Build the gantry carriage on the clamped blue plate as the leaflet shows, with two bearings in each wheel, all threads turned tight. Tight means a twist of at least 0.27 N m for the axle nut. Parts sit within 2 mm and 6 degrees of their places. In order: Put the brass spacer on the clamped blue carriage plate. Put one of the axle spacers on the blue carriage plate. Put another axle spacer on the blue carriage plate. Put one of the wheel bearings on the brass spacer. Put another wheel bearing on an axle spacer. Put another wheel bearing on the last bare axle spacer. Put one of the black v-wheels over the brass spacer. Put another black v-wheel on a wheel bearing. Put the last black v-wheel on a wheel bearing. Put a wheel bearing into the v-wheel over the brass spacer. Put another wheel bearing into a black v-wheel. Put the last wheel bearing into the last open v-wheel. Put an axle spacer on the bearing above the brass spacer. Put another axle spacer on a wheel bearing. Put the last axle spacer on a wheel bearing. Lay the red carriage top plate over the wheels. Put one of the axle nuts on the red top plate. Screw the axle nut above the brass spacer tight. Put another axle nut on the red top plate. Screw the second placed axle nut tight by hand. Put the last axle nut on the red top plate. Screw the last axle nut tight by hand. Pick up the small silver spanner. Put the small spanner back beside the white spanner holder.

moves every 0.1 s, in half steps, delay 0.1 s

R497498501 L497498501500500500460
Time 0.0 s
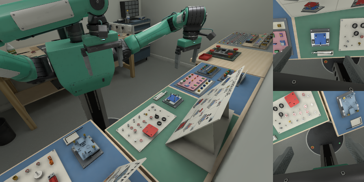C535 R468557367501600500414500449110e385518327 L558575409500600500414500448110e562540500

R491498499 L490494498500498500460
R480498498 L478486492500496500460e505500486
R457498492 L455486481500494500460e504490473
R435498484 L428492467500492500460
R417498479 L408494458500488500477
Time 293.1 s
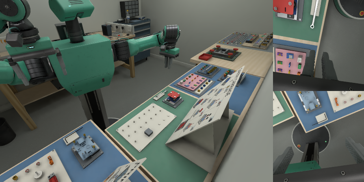C535 R417557354500600499414500449110e335530322 L545599451500600500430500572014e546576538

hold
hold
hold
hold
hold
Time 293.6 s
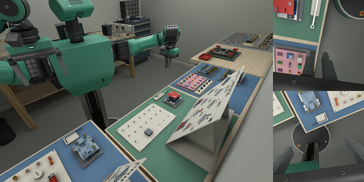C535 R417557354500600500414500449110e335530322 L545599451500600500430500572014e546576538

done
